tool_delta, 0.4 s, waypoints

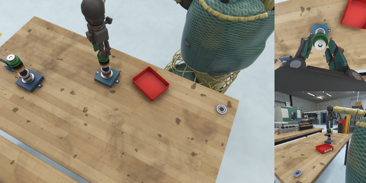R -155 735 629, 0 100 0, 60 0 -80, 46. Camera 966, 1 87 49, 100 -1 0

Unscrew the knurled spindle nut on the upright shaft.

R500500500500500598500
